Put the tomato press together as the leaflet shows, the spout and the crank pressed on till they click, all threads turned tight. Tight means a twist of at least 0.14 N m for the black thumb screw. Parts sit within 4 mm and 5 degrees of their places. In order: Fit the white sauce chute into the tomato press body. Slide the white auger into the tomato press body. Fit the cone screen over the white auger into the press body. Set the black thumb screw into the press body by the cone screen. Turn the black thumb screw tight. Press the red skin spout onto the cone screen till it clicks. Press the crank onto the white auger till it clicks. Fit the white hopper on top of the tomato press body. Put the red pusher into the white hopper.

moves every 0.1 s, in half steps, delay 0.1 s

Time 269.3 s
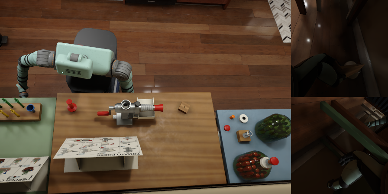C567 R319957387463516408593507464057t513505605i517574605m504574605e337880456 L522985318472544415431429487004t513470602i519453603m503454599e522902408

L486492480500490517500
L486494480500490517500
L490496484500492514500
L493496490500496508500
L499498496499498504500
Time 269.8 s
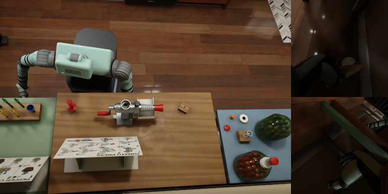C567 R319957387463516408593507464057t513505605i517574605m504574605e337880456 L519985313473540413442421482004t513470602i519453603m503454599e522902403

hold
L499496499500498503500
hold
L499496499
L499496499499500501500
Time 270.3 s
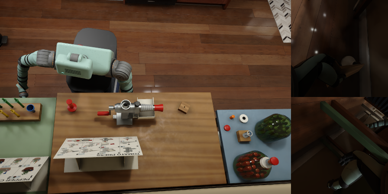C567 R319957387463516408593507464057t513505605i517574605m504574605e337880456 L519985312473540412444420481004t513470602i519453603m503454599e521901402

L500496500
hold
hold
L504500501
L506502503
L504504501
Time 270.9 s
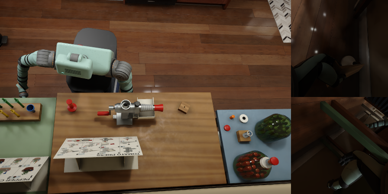C567 R319957387463516408593507464057t513505605i517574605m504574605e337880456 L519985312473539412444419481004t513470602i519453603m503454599e521901401

L501508501
L500508500
L500508500
L501508501
L501506504t504468480i498511496m501512493
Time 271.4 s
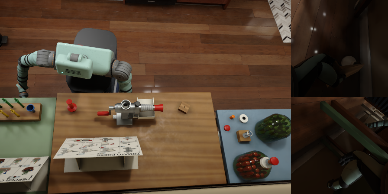C567 R319957387463516408593507464057t513505605i517574605m504574605e337880456 L519988312473539412444419481004t513470602i519453603m503454599e518901398

L498500507
L498498513
L501496513
L501494510
L500496508
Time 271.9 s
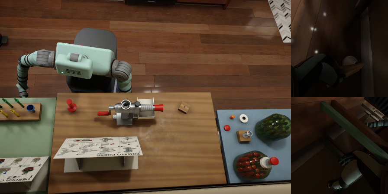C567 R319957387463516408593507464057t513505605i517574605m504574605e337880456 L519990314473539412444419481004t513470602i516453603m504454599e518901400

L500496506
hold
hold
L501496501
B497500500
